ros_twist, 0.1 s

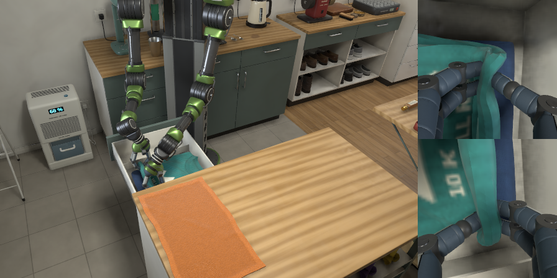R 522 -60 702, 27 0 -96, 61 -78 17, 5, tips 0 -10 142, 12 12 145, -12 12 145. L 667 67 701, 37 9 -92, 60 -79 16, 4, tips 0 10 142, 12 -11 144, -12 -10 143. Base. Camera 1693 548 1901, -77 -17 -62, -23 97 2

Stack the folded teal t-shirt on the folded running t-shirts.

right_twist: {linear: {x: 0.009, y: -0.022, z: -0.018}, angular: {x: 0.05, y: 0.04, z: -0.02}}
right_gripper: {position: 0.000}
right_thumb: {thumb_x: 0.000, thumb_y: 0.000, thumb_z: 0.000}
right_index: {index_x: 0.000, index_y: 0.000, index_z: 0.000}
right_middle: {middle_x: 0.000, middle_y: 0.000, middle_z: 0.000}
left_twist: {linear: {x: 0.009, y: -0.019, z: -0.015}, angular: {x: 0.10, y: 0.01, z: 0.03}}
left_gripper: {position: 0.000}
left_thumb: {thumb_x: 0.000, thumb_y: 0.000, thumb_z: 0.000}
left_index: {index_x: 0.000, index_y: 0.000, index_z: 0.000}
left_middle: {middle_x: 0.000, middle_y: 0.000, middle_z: 0.000}
cmd_vel: {linear: {x: 0.000, y: 0.000}, angular: {z: 0.00}}
